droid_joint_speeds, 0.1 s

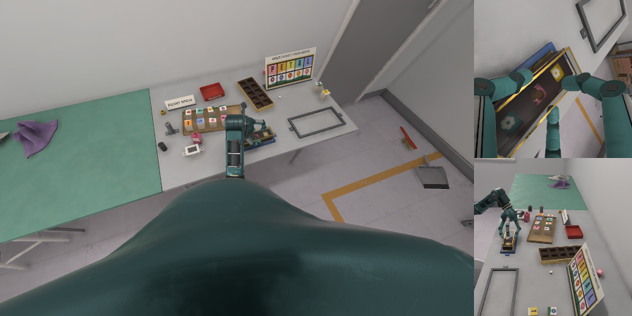R joints 8 16 112 -6 -89 115, 519 -175 66, 14 -69 -71, -78 -51 35, 49, tips 0 -38 152, 19 11 148, -34 20 152. Torso joints 603. Base. Camera 92 -8 678, 45 -6 -89, -14 -99 0

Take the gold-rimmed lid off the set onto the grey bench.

[-0.01, 0.01, 0.01, -0.01, -0.02, 0.01, 0.76, 0.000, 0.000, 0.000, 0.000, 0.000, 0.000, 0.000, 0.000, 0.000, 0.000, 0.000, 0.000, 0.00]
